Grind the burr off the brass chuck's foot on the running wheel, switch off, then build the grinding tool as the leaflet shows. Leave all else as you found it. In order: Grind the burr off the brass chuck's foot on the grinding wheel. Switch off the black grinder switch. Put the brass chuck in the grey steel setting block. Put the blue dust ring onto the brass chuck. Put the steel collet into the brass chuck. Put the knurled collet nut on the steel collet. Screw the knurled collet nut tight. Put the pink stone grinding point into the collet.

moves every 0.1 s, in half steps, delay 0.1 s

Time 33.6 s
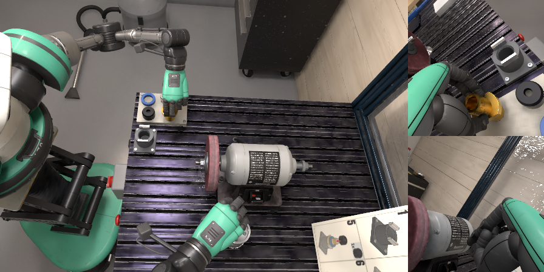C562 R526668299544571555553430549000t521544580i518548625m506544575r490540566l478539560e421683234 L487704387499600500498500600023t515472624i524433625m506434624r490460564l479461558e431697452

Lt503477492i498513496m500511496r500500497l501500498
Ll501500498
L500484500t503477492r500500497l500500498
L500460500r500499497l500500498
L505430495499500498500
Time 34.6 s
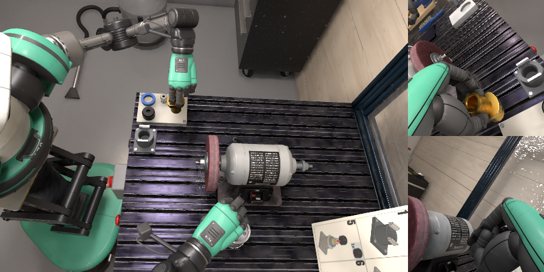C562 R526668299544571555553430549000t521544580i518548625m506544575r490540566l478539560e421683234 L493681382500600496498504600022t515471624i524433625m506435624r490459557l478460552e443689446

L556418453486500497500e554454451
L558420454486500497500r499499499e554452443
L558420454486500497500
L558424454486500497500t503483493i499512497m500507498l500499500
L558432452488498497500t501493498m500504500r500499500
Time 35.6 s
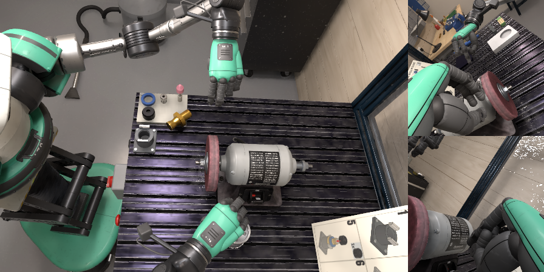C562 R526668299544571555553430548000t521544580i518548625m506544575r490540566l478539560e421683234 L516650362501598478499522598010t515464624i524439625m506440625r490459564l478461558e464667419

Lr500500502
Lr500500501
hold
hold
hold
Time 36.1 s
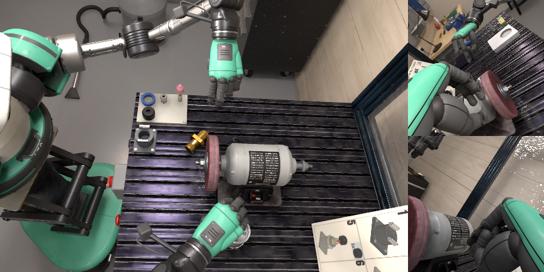C562 R526668299544571555553430548000t521544580i518548625m506544575r490540566l478539560e421683234 L516651362502597478499522597014t515467624i524438625m506439625r490459566l478460559e464667420

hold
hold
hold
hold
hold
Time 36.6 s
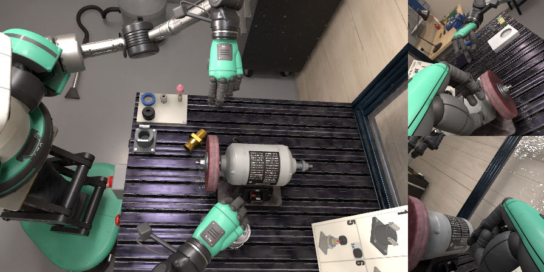C562 R526668299544571555553430548000t521544580i518548625m506544575r490540566l478539560e421683234 L516651362502597478499522597014t515467624i524438625m506439625r490459566l478460559e464667420

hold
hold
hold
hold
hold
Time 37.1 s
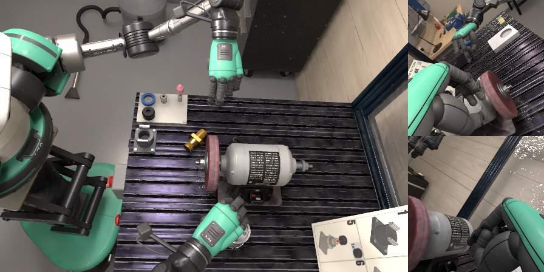C562 R526668299544571555553430548000t521544580i518548625m506544575r490540566l478539560e421683234 L516651362502597478499522597014t515467624i524438625m506439625r490459566l478460559e464667420

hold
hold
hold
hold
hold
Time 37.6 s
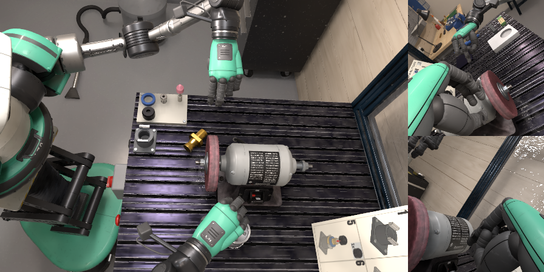C562 R526668299544571555553430548000t521544580i518548625m506544575r490540566l478539560e421683234 L516651362502597478499522597014t515467624i524438625m506439625r490459566l478460559e464667420

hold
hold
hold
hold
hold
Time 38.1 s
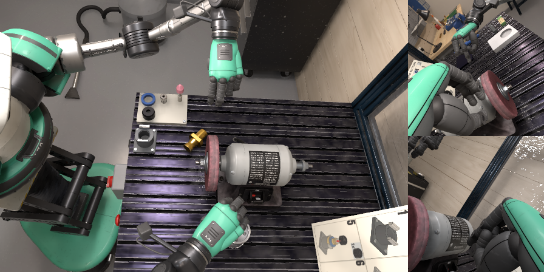C562 R526668299544571555553430548000t521544580i518548625m506544575r490540566l478539560e421683234 L516651362502597478499522597014t515467624i524438625m506439625r490459566l478460559e464667420

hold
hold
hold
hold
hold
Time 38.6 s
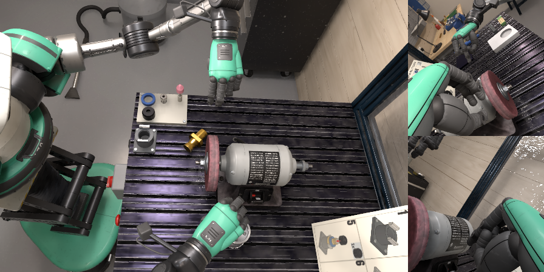C562 R526668299544571555553430548000t521544580i518548625m506544575r490540566l478539560e421683234 L516651362502597478499522597014t515467624i524438625m506439625r490459566l478460559e464667420

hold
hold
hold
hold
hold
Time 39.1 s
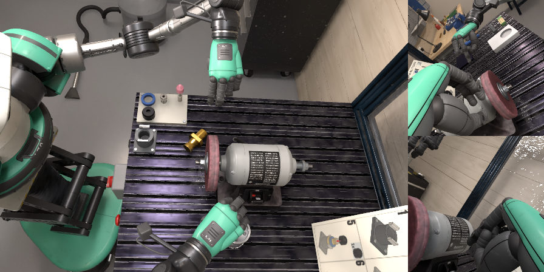C562 R526668299544571555553430548000t521544580i518548625m506544575r490540566l478539560e421683234 L516651362502597478499522597014t515467624i524438625m506439625r490459566l478460559e464667420

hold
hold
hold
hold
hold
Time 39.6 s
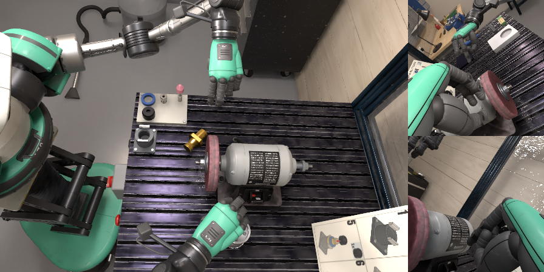C562 R526668299544571555553430548000t521544580i518548625m506544575r490540566l478539560e421683234 L516651362502597478499522597014t515467624i524438625m506439625r490459566l478460559e464667420

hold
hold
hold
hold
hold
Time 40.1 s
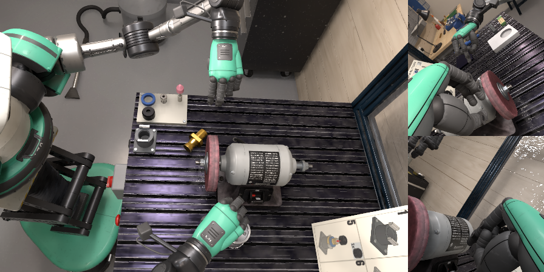C562 R526668299544571555553430548000t521544580i518548625m506544575r490540566l478539560e421683234 L516651362502597478499522597014t515467624i524438625m506439625r490459566l478460559e464667420

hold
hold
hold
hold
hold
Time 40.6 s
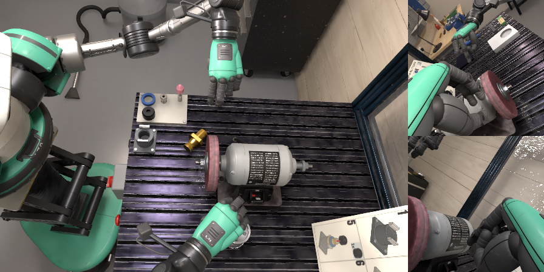C562 R526668299544571555553430548000t521544580i518548625m506544575r490540566l478539560e421683234 L516651362502597478499522597014t515467624i524438625m506439625r490459566l478460559e464667420

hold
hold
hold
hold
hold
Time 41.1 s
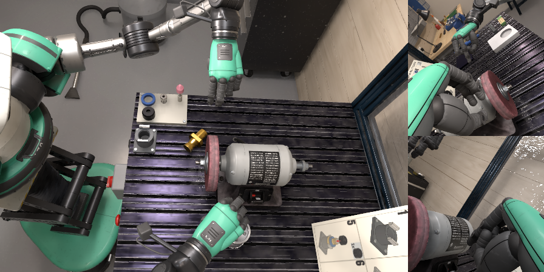C562 R526668299544571555553430548000t521544580i518548625m506544575r490540566l478539560e421683234 L516651362502597478499522597014t515467624i524438625m506439625r490459566l478460559e464667420

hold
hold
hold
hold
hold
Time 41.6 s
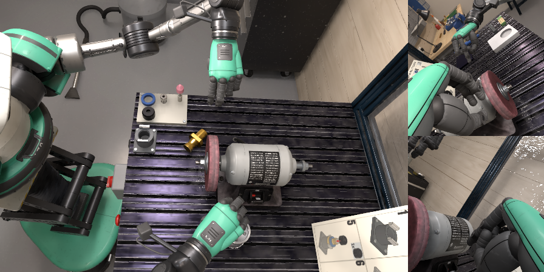C562 R526668299544571555553430548000t521544580i518548625m506544575r490540566l478539560e421683234 L516651362502597478499522597014t515467624i524438625m506439625r490459566l478460559e464667420

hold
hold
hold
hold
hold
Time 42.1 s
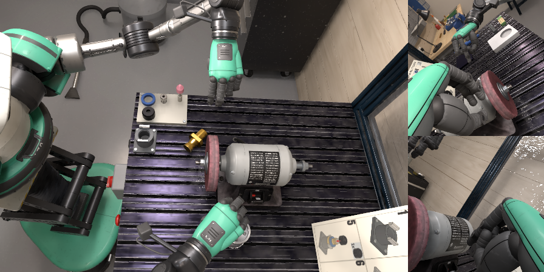C562 R526668299544571555553430548000t521544580i518548625m506544575r490540566l478539560e421683234 L516651362502597478499522597014t515467624i524438625m506439625r490459566l478460559e464667420

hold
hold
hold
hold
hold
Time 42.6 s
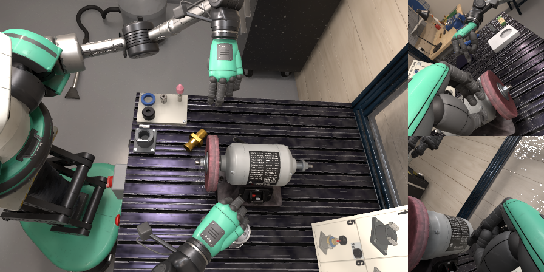C562 R526668299544571555553430548000t521544580i518548625m506544575r490540566l478539560e421683234 L516651362502597478499522597014t515467624i524438625m506439625r490459566l478460559e464667420

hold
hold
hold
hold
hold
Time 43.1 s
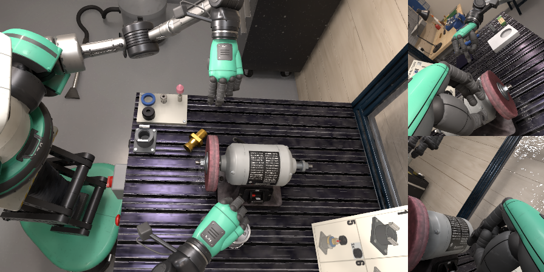C562 R526668299544571555553430548000t521544580i518548625m506544575r490540566l478539560e421683234 L516651362502597478499522597014t515467624i524438625m506439625r490459566l478460559e464667420

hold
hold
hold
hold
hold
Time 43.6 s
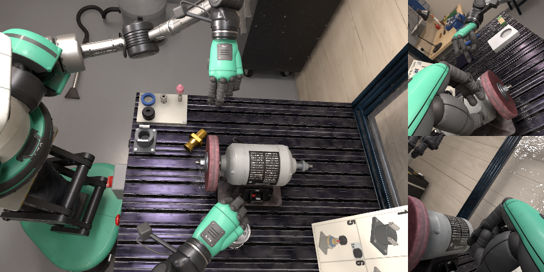C562 R526668299544571555553430548000t521544580i518548625m506544575r490540566l478539560e421683234 L516651362502597478499522597014t515467624i524438625m506439625r490459566l478460559e464667420

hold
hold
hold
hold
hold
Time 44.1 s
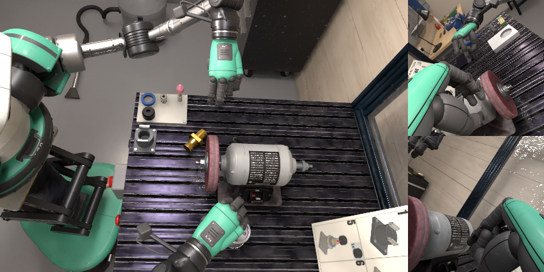C562 R526668299544571555553430548000t521544580i518548625m506544575r490540566l478539560e421683234 L516651362502597478499522597014t515467624i524438625m506439625r490459566l478460559e464667420

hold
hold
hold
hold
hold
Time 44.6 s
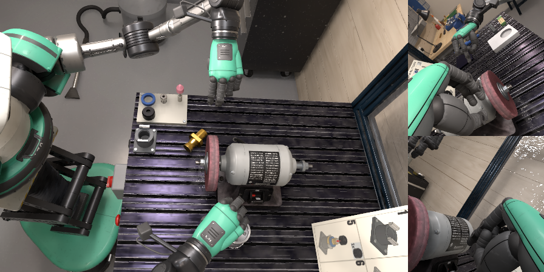C562 R526668299544571555553430548000t521544580i518548625m506544575r490540566l478539560e421683234 L516651362502597478499522597014t515467624i524438625m506439625r490459566l478460559e464667420

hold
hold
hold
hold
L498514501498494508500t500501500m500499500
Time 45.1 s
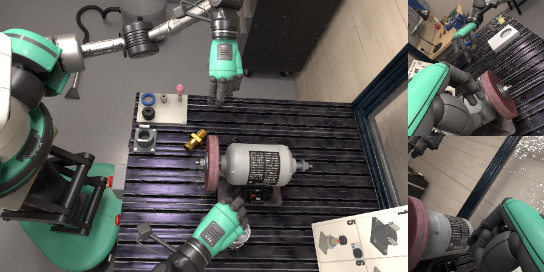C562 R526668299544571555553430548000t521544580i518548625m506544575r490540566l478539560e421683234 L516651362502597478499522597014t515467624i524438625m506439625r490459566l478460559e464667420

L497532503496488516500t500507500i500494500m500493500
L497552505497480522500t500512500i500488500m500488500
L494560507496476528500t500517500i500484500m500484500
L494566507495474530500t500518500i500482500m500482500
L494568507493474531500t500517500i500484500m500484500
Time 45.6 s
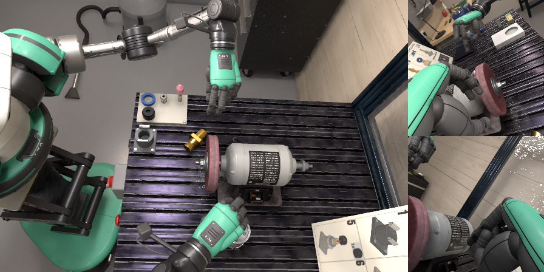C562 R526668299544571555553430549000t521544580i518548625m506544575r490540566l478539560e421683234 L515661363489596474481523595040t515481625i524425625m506425625r490459566l478460559e462675424

L494568509493474531500
L494568509495474532500
L494568509495474530500
L494570507495474530500
L492570506495474530500e466536531
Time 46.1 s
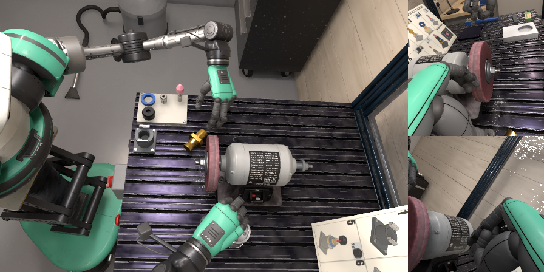C562 R526668299544571555553430549000t521544580i518548625m506544575r490540566l478539560e421683234 L513678364471589465454519587068t515495625i524412625m506412625r490459566l478460559e456687431

L492570508495474532500e466532531
L492570508495474532500e465530529
L494568509493474529500
L494568509494476527500
L492566508496478528500
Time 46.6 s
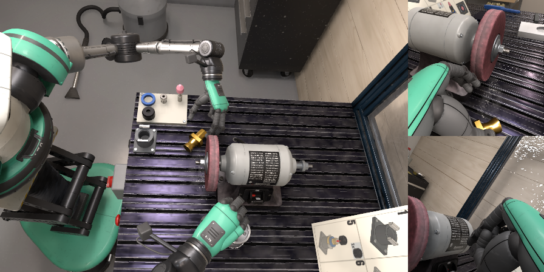C562 R526668299544571555553430549000t521544580i518548625m506544575r490540566l478539560e421683234 L511695366458577453432507573068t515495625i524412625m506412625r490459566l478460559e447695438

L495558505497484520500
L497548503498490510500
L498528501499496504500
L498510501
hold
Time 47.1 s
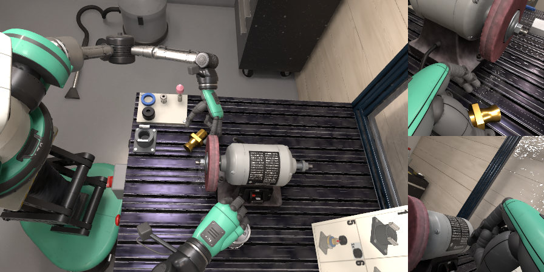C562 R526668299544571555553430549000t521544580i518548625m506544575r490540566l478539560e421683234 L510707367453571447425500566068t515495625i524412625m506412625r490459566l478460559e442700441

hold
hold
hold
hold
hold
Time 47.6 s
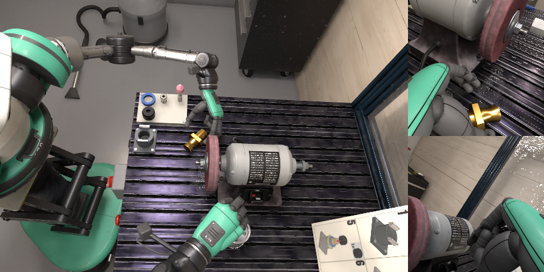C562 R526668299544571555553430549000t521544580i518548625m506544575r490540566l478539560e421683234 L510707367453571447425500566068t515495625i524412625m506412625r490459566l478460559e442700441

hold
hold
hold
hold
hold
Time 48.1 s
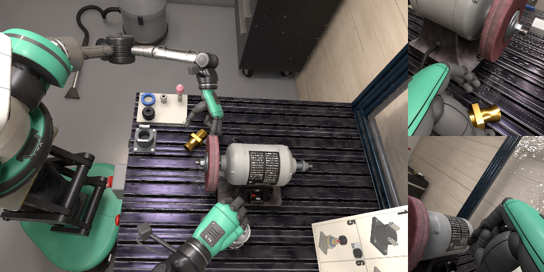C562 R526668299544571555553430549000t521544580i518548625m506544575r490540566l478539560e421683234 L510707367453571447425500566068t515495625i524412625m506412625r490459566l478460559e442700441

hold
hold
hold
hold
hold
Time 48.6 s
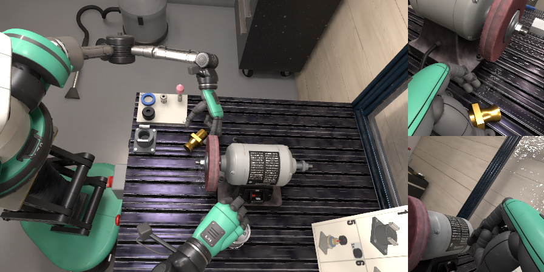C562 R526668299544571555553430549000t521544580i518548625m506544575r490540566l478539560e421683234 L510707367453571447425500566068t515495625i524412625m506412625r490459566l478460559e442700441

hold
hold
hold
hold
hold
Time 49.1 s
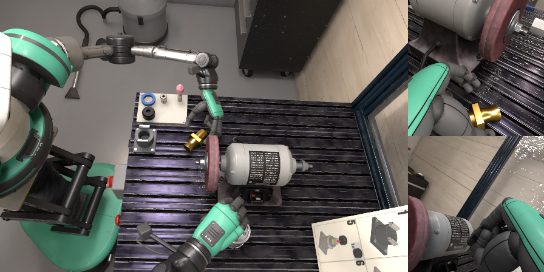C562 R526668299544571555553430549000t521544580i518548625m506544575r490540566l478539560e421683234 L510707367453571447425500566068t515495625i524412625m506412625r490459566l478460559e442700441

hold
hold
hold
hold
hold
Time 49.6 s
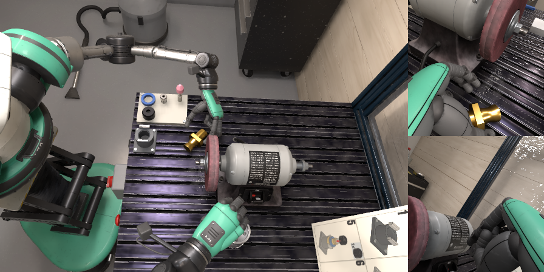C562 R526668299544571555553430549000t521544580i518548625m506544575r490540566l478539560e421683234 L510707367453571447425500566068t515495625i524412625m506412625r490459566l478460559e442700441

hold
hold
hold
hold
hold
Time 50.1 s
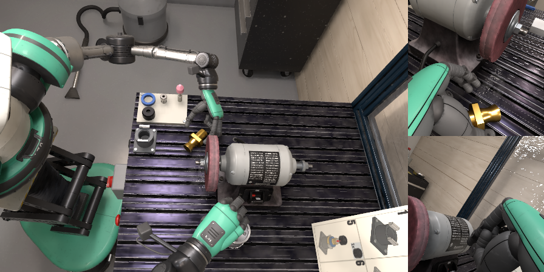C562 R526668299544571555553430549000t521544580i518548625m506544575r490540566l478539560e421683234 L510707367453571447425500566068t515495625i524412625m506412625r490459566l478460559e442700441

hold
hold
hold
hold
hold
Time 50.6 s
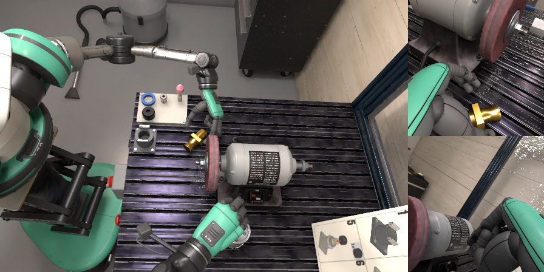C562 R526668299544571555553430549000t521544580i518548625m506544575r490540566l478539560e421683234 L510707367453571447425500566068t515495625i524412625m506412625r490459566l478460559e442700441

hold
L500516500
L502532500
L500542500
L500540500
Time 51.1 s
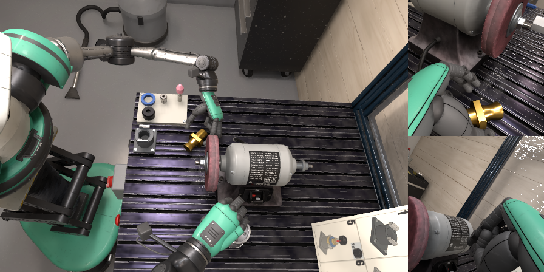C562 R526668299544571555553430548000t521544580i518548625m506544575r490540566l478539560e421683234 L510711367453571447425500566068t515495625i524412625m506412625r490459566l478460559e441701441

L498536500
L498530500
L500518500
hold
hold
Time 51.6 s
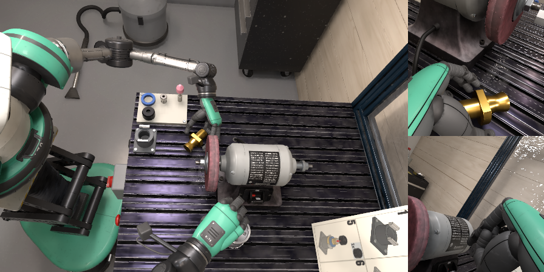C562 R526668299544571555553430549000t521544580i518548625m506544575r490540566l478539560e421683234 L510718367453571447425500566068t515495625i524412625m506412625r490459566l478460559e439704440

hold
hold
hold
hold
Lt500495500i500506500m500506500
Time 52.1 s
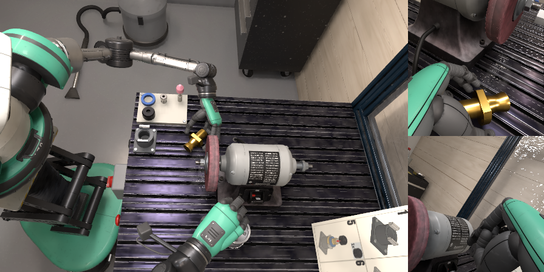C562 R526668299544571555553430549000t521544580i518548625m506544575r490540566l478539560e421683234 L510718367453571447425500566068t515495625i524412625m506412625r490459566l478460559e439704440

Lt500490500i500511500m500511500
Lt500489500i500512500m500512500
Lt500489500i500512500m500512500
Lt500490500i499500500m500499500
Lt500490498i499505499m500505498r500500499
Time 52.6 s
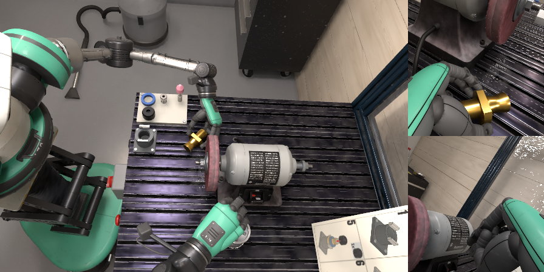C562 R526668299544571555553430548000t521544580i518548625m506544575r490540566l478539560e421683234 L510718367453571447425500566049t515487625i524422626m506423626r490459566l478460559e440704440

L498500502t502476495i498511498m500510496r500500497l501500498
Lt503467491i498518496m500518494
Lt503468492r500500497l501500497
Lt503467491i498520496m500519495r500500497
L498488500l500500498
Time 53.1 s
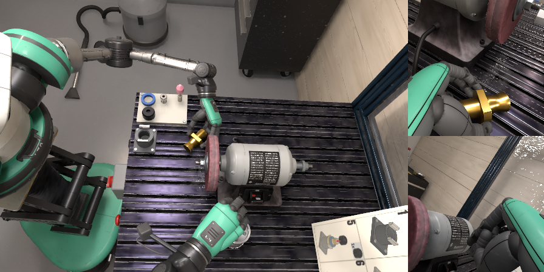C562 R526668299544571555553430548000t521544580i518548625m506544575r490540566l478539560e421683234 L510718367453571447425500566047t515484624i524422625m506423624r490459562l479460557e439704440

L498470500500498500500r500500497l500500498
L498448500500498498500
L500432502505500495500t506467491i498520496m500516495r500500497l500499498
L498426500513500489500
L499428498521500482500t507467491r499499498l500499498
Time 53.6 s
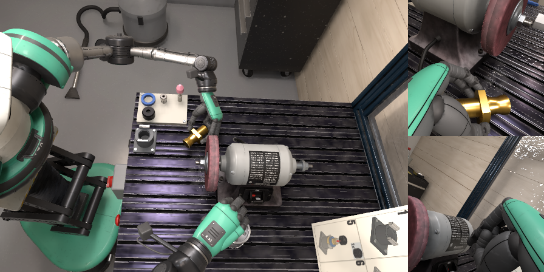C562 R526668299544571555553430549000t521544580i518548625m506544575r490540566l478539560e421683234 L510709367455573449424500565045t512484624i525423625m506425625r491460559l479460554e440701441

L497430495526500477500
L497432495529500474500
L497434497531500472500t507466491r500499499l500499499
L497434497531502472500
L497440497529504474500
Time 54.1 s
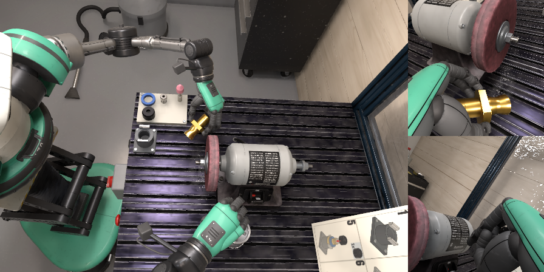C562 R526668299544571555553430549000t521544580i518548625m506544575r490540566l478539560e421683234 L510694367473591469424500565045t514484624i525423625m506425625r490458557l478459552e445692442

L496446499527506473500t507466490i497520496r500499499l500500499
L497456503527508471500
L498466510526512469500
L499478514521516470500
L500486518519520470500e487486520
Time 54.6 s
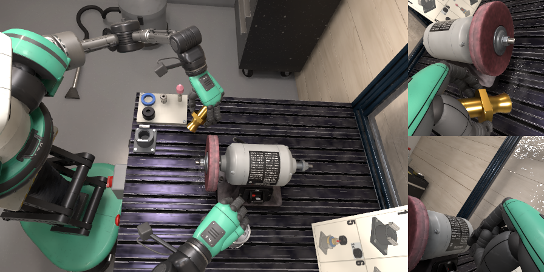C562 R526668299544571555553430548000t521544580i518548625m506544575r490540566l478539560e421683234 L510684369496600492429503570045t517484624i525422626m506425625r490457556l478458551e450685441

L502494519517522471500
L503498521517522471500
L501500521517522471500t502467490i497521495
L501498523517522471500
L501500523515524471500
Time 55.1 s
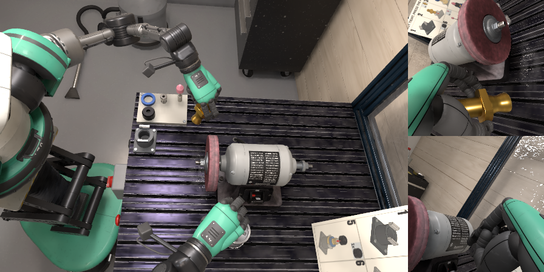C562 R526668299544571555553430548000t521544580i518548625m506544575r490540566l478539560e421683234 L512684374522597506445507583045t517484624i525422626m506425625r490457556l478458551e446683446

L501500523515524471500
L501500523517522471500
L501500523517522471500
L501504523517522471500
L503506523517524471500
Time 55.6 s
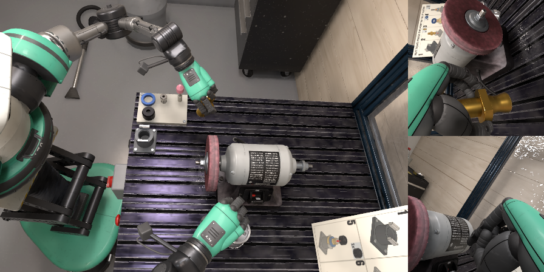C562 R526668299544571555553430548000t521544580i518548625m506544575r490540566l478539560e421683234 L514685380548587512464506593045t517484624i525422626m506425625r490457556l478458551e438682453

L501520523517522471500
L501542523515522473500
L500568518511518478500t501467491
L500590510
L497590503503504497500
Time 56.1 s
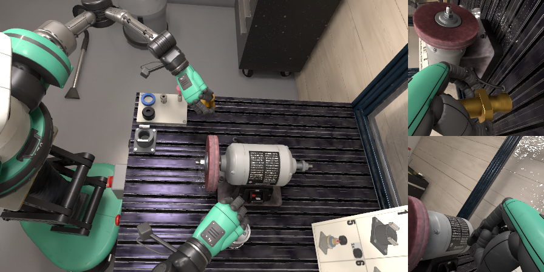C562 R526668299544571555553430549000t521544580i518548625m506544575r490540566l478539560e421683234 L516695386568572512482500598045t517484624i525422626m506425625r490457556l478458551e425677462

L496572499
L496542499
hold
hold
hold
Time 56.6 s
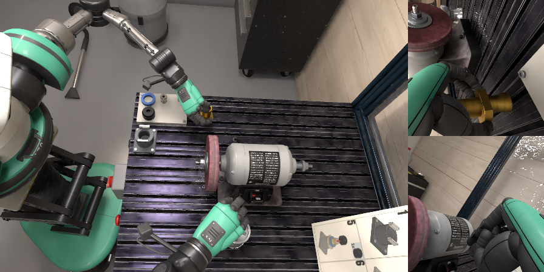C562 R526668299544571555553430549000t521544580i518548625m506544575r490540566l478539560e421683234 L516709386569572512483500598045t517484624i525422626m506425625r490457556l478458551e422677463

L498496500
hold
Lt500467491m500515495
hold
hold
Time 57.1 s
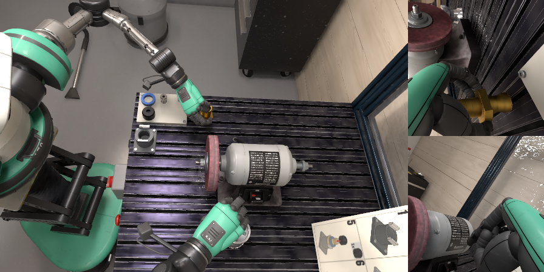C562 R526668299544571555553430549000t521544580i518548625m506544575r490540566l478539560e421683234 L516709386568572512483500598045t516484624i525422626m507425625r490457556l478458551e422677463

hold
hold
hold
hold
hold
